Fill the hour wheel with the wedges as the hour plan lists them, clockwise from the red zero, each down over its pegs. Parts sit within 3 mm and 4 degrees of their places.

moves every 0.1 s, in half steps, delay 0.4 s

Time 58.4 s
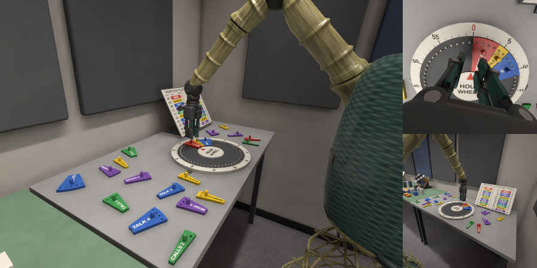C520 R492589484500600501567499574028e564445442

R429500400500510500500e484516500
R429500403499510502500e482520499
R429498403499512502500e480524502
R430500401499512502500e475532506
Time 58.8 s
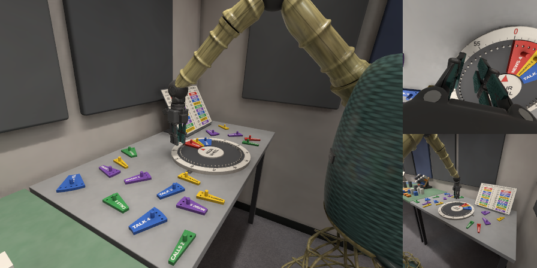C520 R477590461500600501573499568028e557449427

R431506404499510502500e471538506
R438516412497510501500e467544501
R446524426499508502500e466548503
R462526445499506502500e473542510
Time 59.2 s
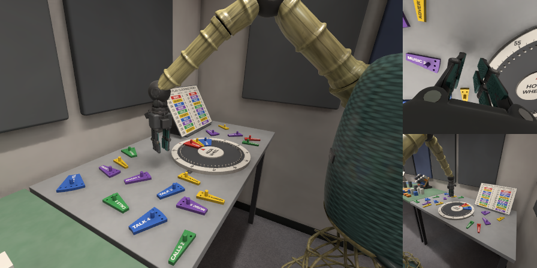C520 R461589440500600501579499561028e552454426

R479518472e484526511
R491508488e492512509
Re498504508
hold
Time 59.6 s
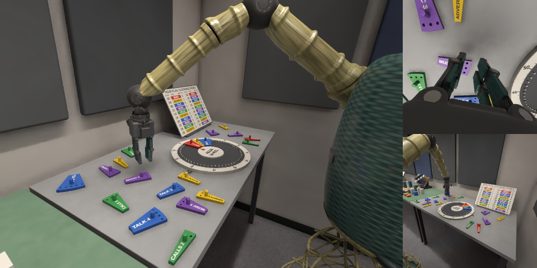C520 R448593421500600501583499556028e545463426

hold
hold
hold
R501500503
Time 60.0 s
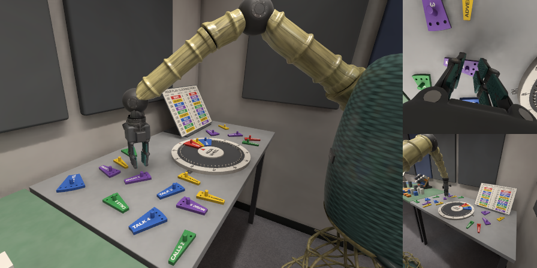C520 R446595419500600500583500555028e543467428

hold
hold
hold
R504506493
R505514487
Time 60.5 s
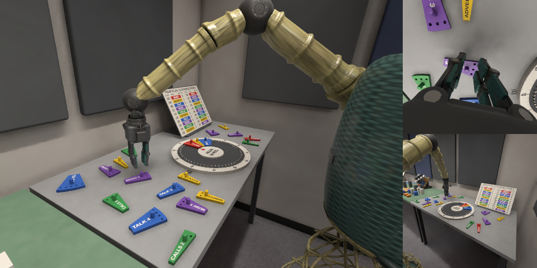C520 R446595419500600500583500555028e543467428

R506524485501498498500
R504532489
R503530495
R501522498
hold
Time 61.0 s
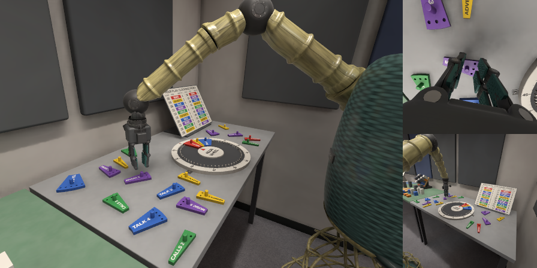C520 R447597418500600500583500555028e543467427

R500502500
R500498500500500500472
hold
R500500500
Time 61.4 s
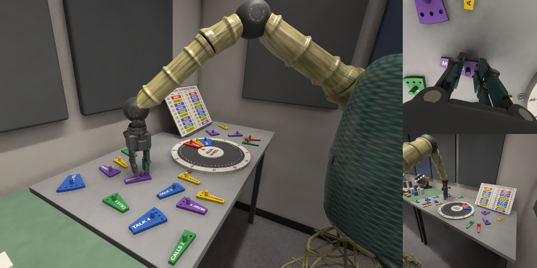C520 R448602417500600500583499556028e541471426

hold
hold
hold
hold
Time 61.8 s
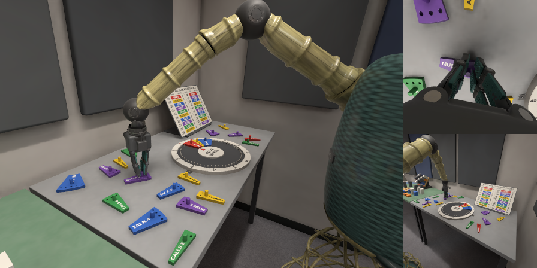C520 R448603416501600500583499556011e541471426

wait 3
R500490500
R500474500
R502448501
R508430507500498500500
R520440521500494500500
R535464539500490500500
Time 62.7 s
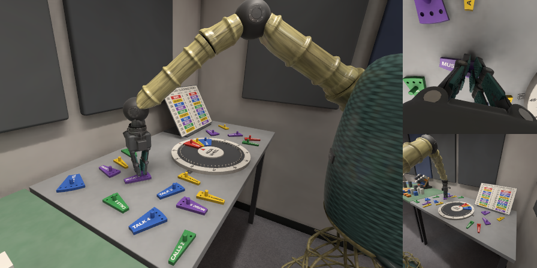C520 R448603416501600500583499556010e541471426

R551486563498486499500e535462560
R565494580498482499500e540462574
R574498587500478500500e544464575
R577500589500478500500
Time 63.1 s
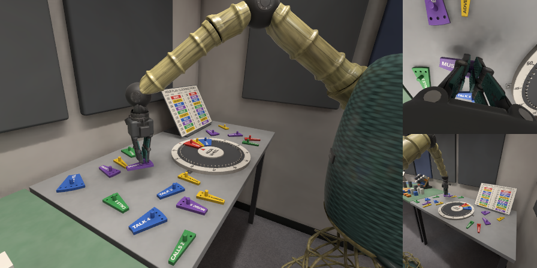C520 R450590419500600501582500558010e546462427

R576500591501478498500
R577500594501478498500
R577500594500480500500
R576500591500480500500e557482577
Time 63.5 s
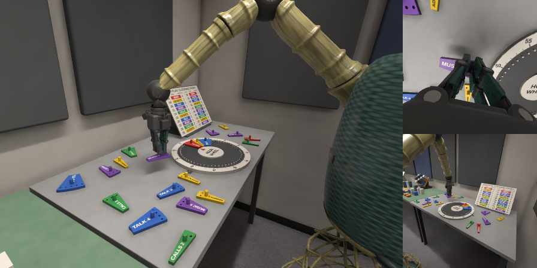C520 R465589437499600500572500570010e555454441

R576498591501478498500e559484577
R576500591501478498500e559488574
R575500593501478498500e562490571
R576500591501480498500e565492571
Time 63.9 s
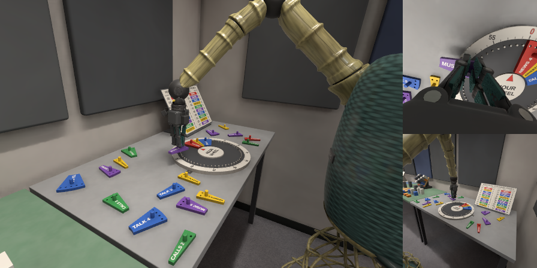C520 R482589458499600500560501580010e567448458

R576500591500480500500e569494568
R575498590500478500500e572498568
R576500588501478498500e573502566
R570500585503480499500e571504558
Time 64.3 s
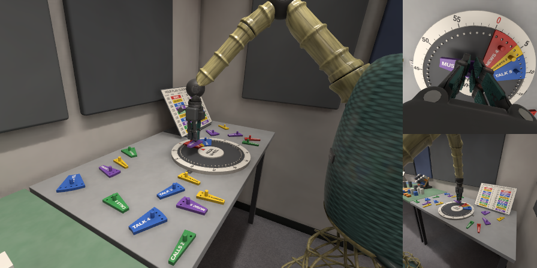C520 R497589476500600500547500588010e580445475

R557506568503484499500
R541510549501488498500
R522522527
R508532510500498500500
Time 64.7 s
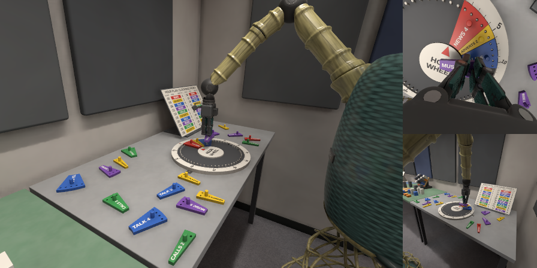C520 R514589496500600500532500595011e596445490

R503528502
R502514501
R500506500
hold
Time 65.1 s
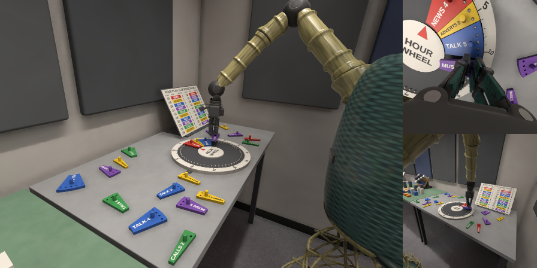C520 R523592507500600500523500597011e605447499

R499500497
R499498497
hold
R498498499
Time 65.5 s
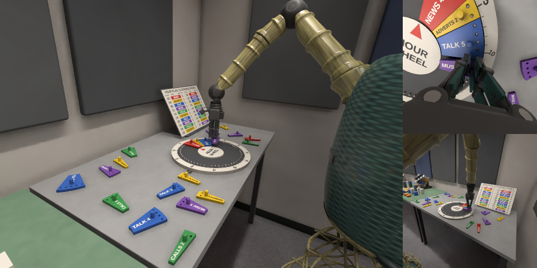C520 R524596508500600500523500597011e603449499

R500498500
R500498500
hold
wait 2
R503500499500508500500
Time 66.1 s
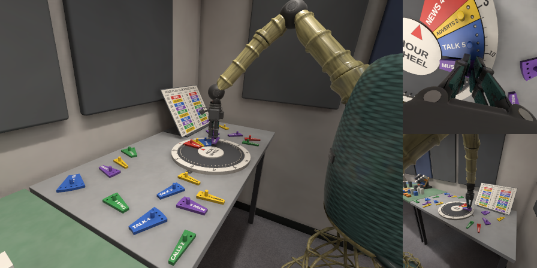C520 R523596508500600500523500597011e603449499

R505504499500514500500
R504506498
R501508498
R498510499500502500500
R497510501
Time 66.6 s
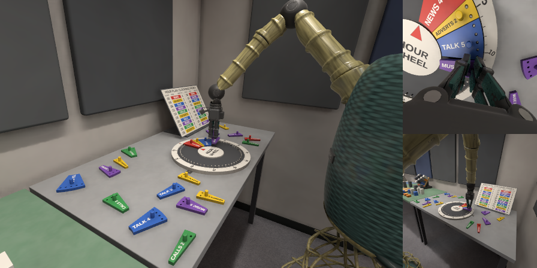C520 R524596508500600500526500596011e602448499

R497508501500502500500
R498506499
R500506500
R500506500
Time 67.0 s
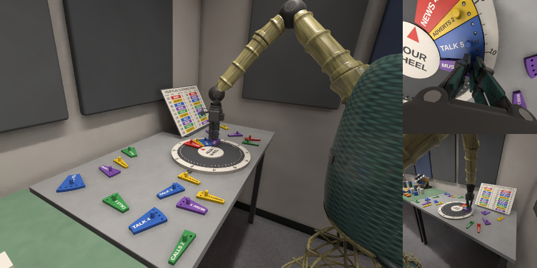C520 R524598508500600500529500596011e601449498

hold
hold
R500500500502500501510
R500500500502500501508
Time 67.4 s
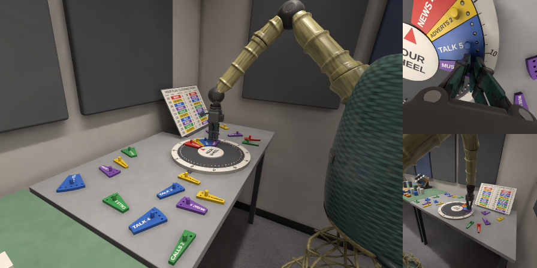C520 R524600508500600500530500595011e599450498

R500500500500500500500
hold
R501498498
R499492497
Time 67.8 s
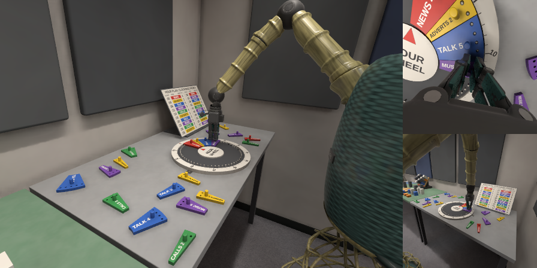C520 R524600508500600501530499595017e599450498

R499482497
R497462498
R490450497500502500509
R471458490501504503500
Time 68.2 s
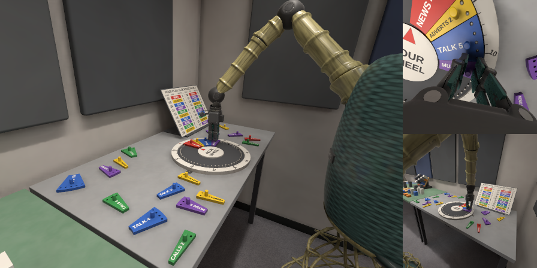C520 R524600508500600500530500595019e599450498

R448474481502506504500
R418488473502510504500
R396496467503512506500e430516468
R387502464502514508500
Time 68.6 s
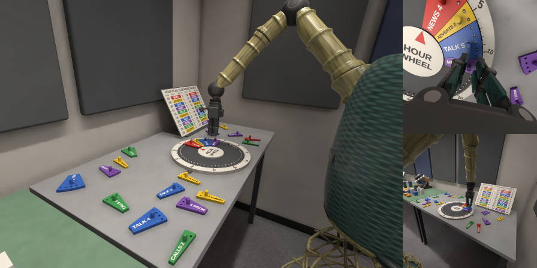C520 R523593508500600500531500595019e602446496

R383500462502514508500
R382500461504516509500
R382500461504516509500
R382500461505514507500
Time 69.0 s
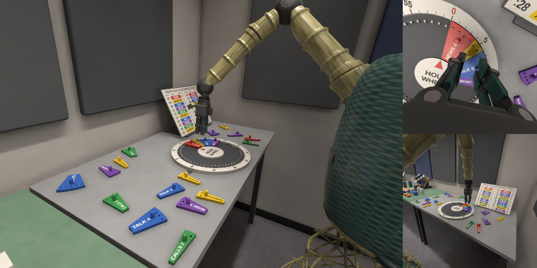C520 R503589501496600503538499592028e592447490

R382500461505514507500e426538445
R380500460506514510500e427542446
R382500463506516510500e431544443
R382500463507516509500e430552441
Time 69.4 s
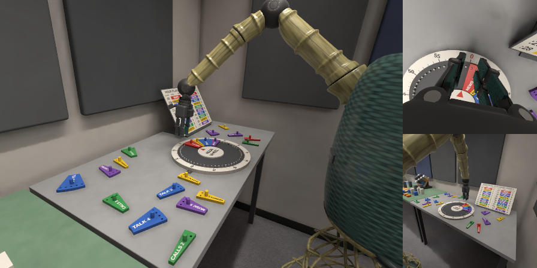C520 R477589493491599505549500587028e575453480

R382502463507514509500e430558441
R382504463507514509500
R388506466505514508500
R402516470505512508500
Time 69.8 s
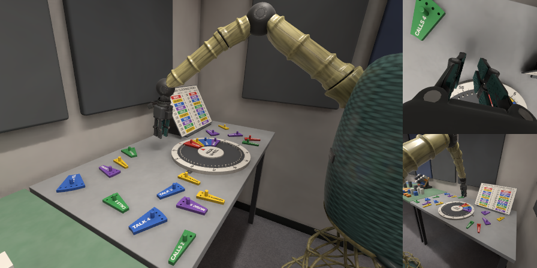C520 R455589485487599510557499582028e558462467

R421522477505510508500
R451516485504508505500
R474508494
R491502499
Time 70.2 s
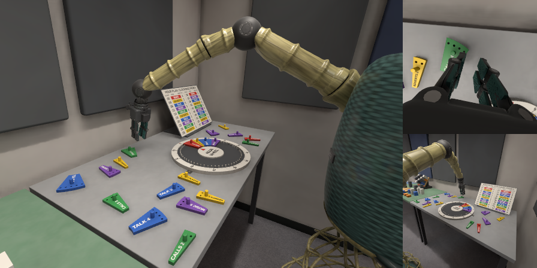C520 R426590476483597516567499575028e543477455

R498502499
hold
R502500501
R501500503
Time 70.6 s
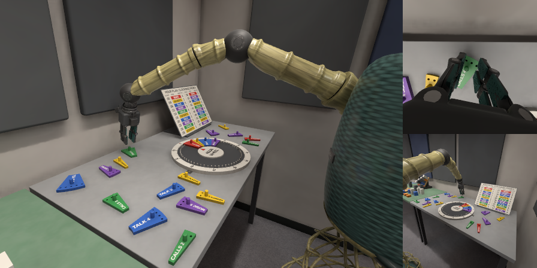C520 R417594473482597518570499571028e536489448

R501504503
R501512498499498502500
R499522497
R499528497500498500500
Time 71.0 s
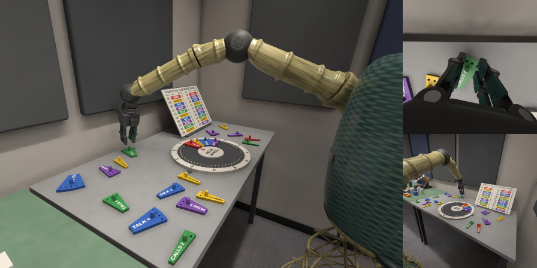C520 R417594473482597519570500572028e536489448

R501528498
R500518500
R500508500
hold
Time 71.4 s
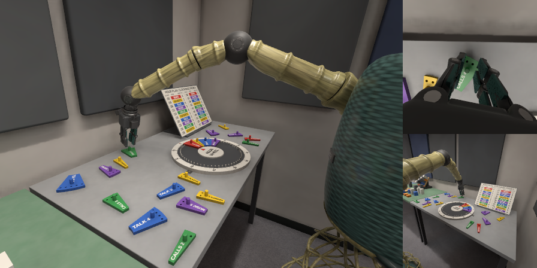C520 R417597473481597518569500572028e536490449

hold
R501500498500500500472
hold
hold
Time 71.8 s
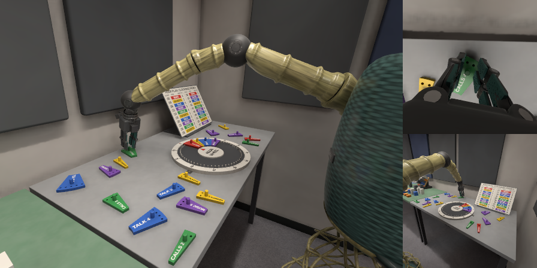C520 R417601473481597518569500573028e535492449

hold
hold
hold
R500488500
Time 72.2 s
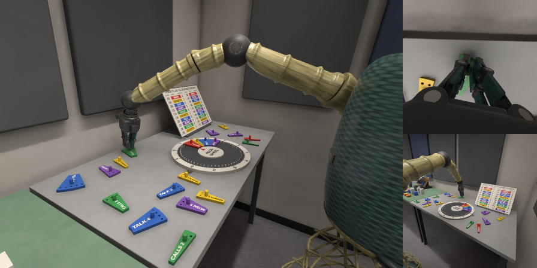C520 R417601473481597518569500573011e535492449

R500472500
R503446502
R511428502500502500500
R531438507500508500500
R555462514500516500500e533434503
R583484521500524500500
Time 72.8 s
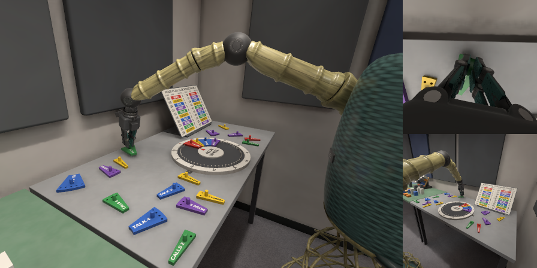C520 R417597473481597518569500573011e535491449

R607494528499530497500
R620498529499534497500
R625498532499536497500
R624500533499536497500
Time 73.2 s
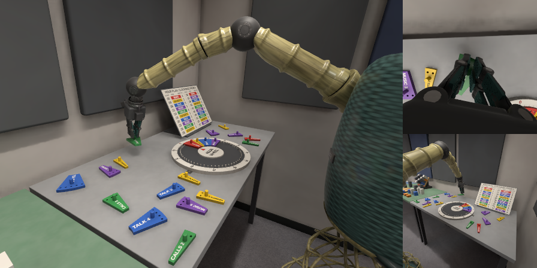C520 R426586475482596520575501566011e541478448

R622500532499536497500
R625500532501536498500e542446483
R623498531501536498500
R625498532499536497500
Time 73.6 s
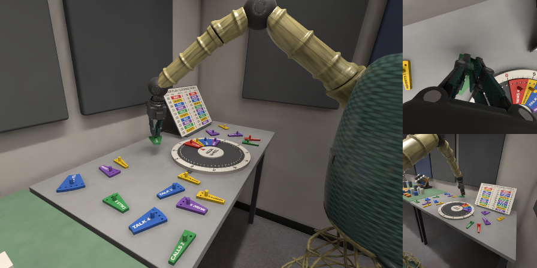C520 R452586482487596523589501545011e551461445

R625500532499536497500
R623500531499536497500
R622500532499536497500
R622500532499536497500
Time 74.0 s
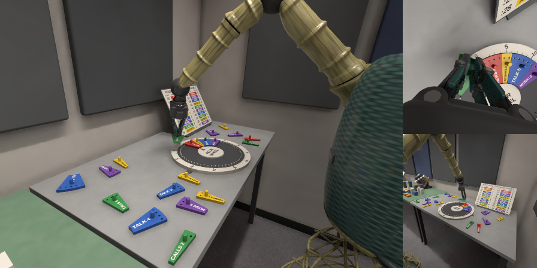C520 R476586488493596526597501523011e560448441

R622500532501536498500e532472498
R621500531501536498500
R616500528499534497500
R592504524499528497500
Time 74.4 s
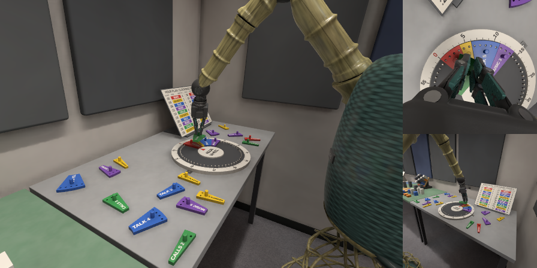C520 R503586496500597526600501496011e568440438

R568512519501520498500
R538526511501512498500
R514534504
R502528501500502500500
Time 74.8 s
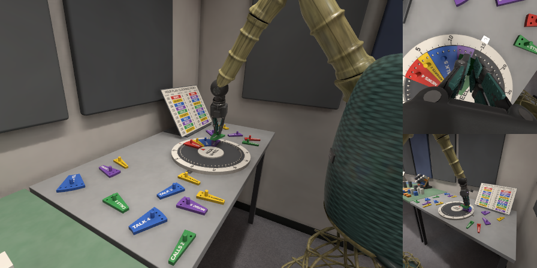C520 R529586502507597525595501470011e575434439

R500516500
R501506498
hold
hold
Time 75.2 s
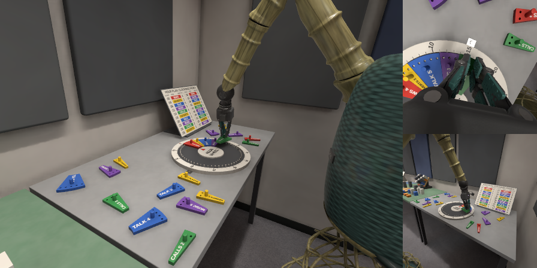C520 R539591505510597524592500461011e574435440

hold
R499500497503500499500
R499504495505500499500
R497504489505500499500
R498506492504500498500
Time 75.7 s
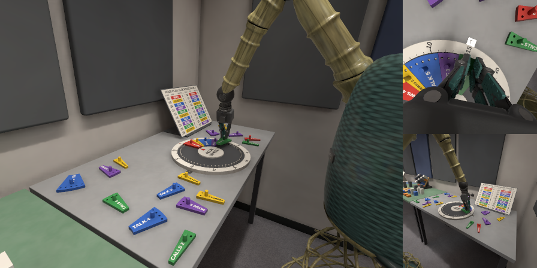C520 R539594505510597524592500460011e573437441

R500508496
R500510500
R499510502
R499508502
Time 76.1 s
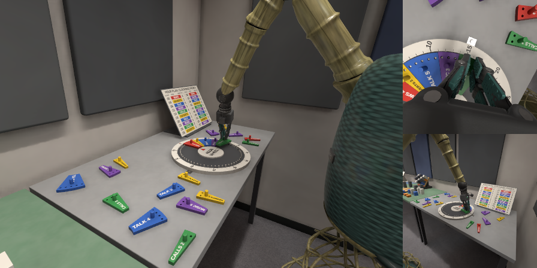C520 R539595504511596527592501460011e570438437

R498508499502502501500
R500506500
R500506500500500500500
hold
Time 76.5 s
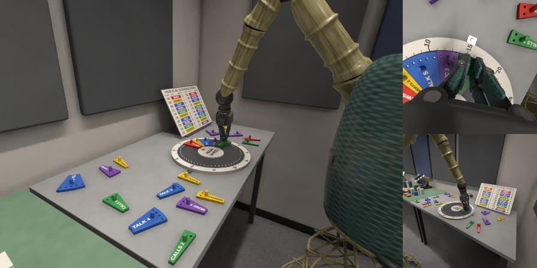C520 R539596504512595527592500460011e568440436

hold
hold
R500502500500500500510
R500502500500500500508
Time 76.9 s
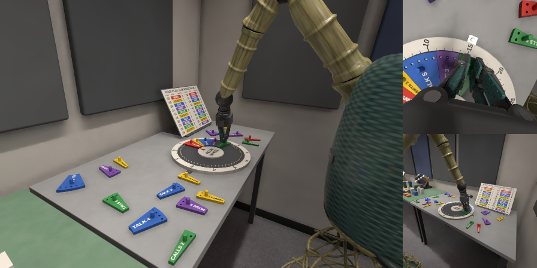C520 R539598504511595528591501460011e566441437

hold
hold
R501494498
R500488500
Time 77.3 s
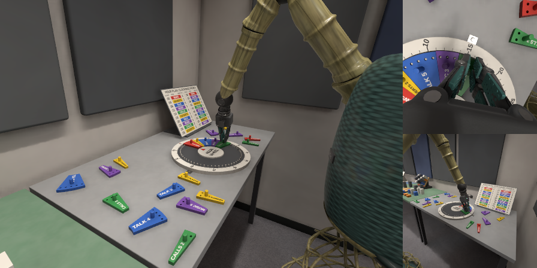C520 R539598504511595527591501460011e566441437

R498478499
R498462496
R491460483499498502509
R482470464497496501500
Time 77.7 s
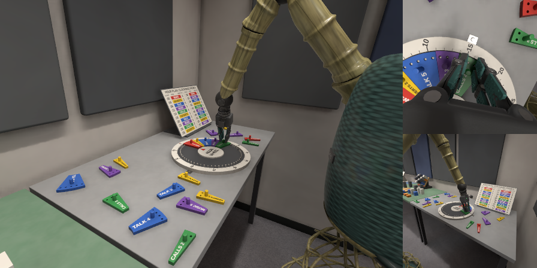C520 R539599504511595527591501460019e567441437

R467486441495494501500
R453496419492492502500
R447498404489490503500e509490480
R444498398489488503500e509490484
